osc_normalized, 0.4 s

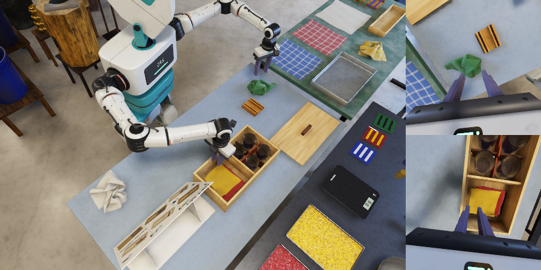R 555 -167 152, 0 0 -100, 97 -23 0, 23. L 482 447 157, 1 0 -100, -53 -85 0, 52. Base. Camera 758 -686 1211, -26 48 -84, 85 53 4

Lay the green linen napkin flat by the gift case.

[0.000, 0.000, 0.000, 0.000, 0.000, 0.000, 0.65, 0.030, 0.055, -0.043, 0.000, -0.001, 0.138, 0.31, 0.000, 0.000, 0.000]
